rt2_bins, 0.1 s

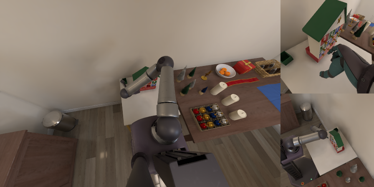R 509 108 141, 41 10 -91, 32 -95 4, 50, tips 14 2 124, 15 91 125, 7 43 74, -10 40 66, -22 39 59. Base. Camera 8 142 934, 49 -9 -87, -19 -98 0

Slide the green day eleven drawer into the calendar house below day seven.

0 133 138 126 122 138 144 121 128 128 128 128 128 128 128 128 128 128 128 128 128 128 128 128 128 128
